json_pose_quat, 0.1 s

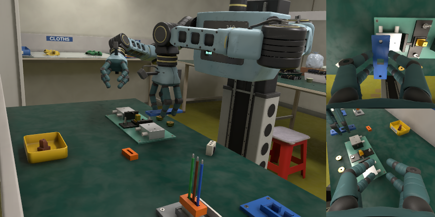R 408 -249 128, 48 64 -60, 80 -60 0, 24, tips 19 -20 131, 19 20 131, -19 21 131, -19 -20 131. L 400 35 91, -1 1 -100, -16 -99 -1, 28, tips 18 22 131, 19 -22 131, -19 -22 131, -19 22 130. Base. Camera 934 649 319, -63 -73 -27, -77 64 6
{"right": {"position": [0.408, -0.249, 0.128], "rotation": [0.201, -0.798, -0.401, -0.402], "gripper": 0.024, "thumb": [0.019, -0.020, 0.131], "index": [0.019, 0.020, 0.131], "middle": [-0.019, 0.021, 0.131], "ring": [-0.019, -0.020, 0.131]}, "left": {"position": [0.400, 0.035, 0.091], "rotation": [0.004, -0.997, 0.081, 0.005], "gripper": 0.028, "thumb": [0.018, 0.022, 0.131], "index": [0.019, -0.022, 0.131], "middle": [-0.019, -0.022, 0.131], "ring": [-0.019, 0.022, 0.130]}, "base": [0.000, 0.000, 0.000]}

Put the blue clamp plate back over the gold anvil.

{"right": {"position": [0.407, -0.320, 0.136], "rotation": [0.161, -0.834, -0.319, -0.420], "middle": [-0.019, 0.021, 0.132], "ring": [-0.019, -0.021, 0.132]}, "left": {"position": [0.404, -0.034, 0.086], "rotation": [0.001, -0.997, 0.081, 0.002], "gripper": 0.013, "thumb": [0.018, 0.007, 0.126], "index": [0.019, 0.003, 0.120], "middle": [-0.019, 0.002, 0.121], "ring": [-0.019, -0.001, 0.122]}}
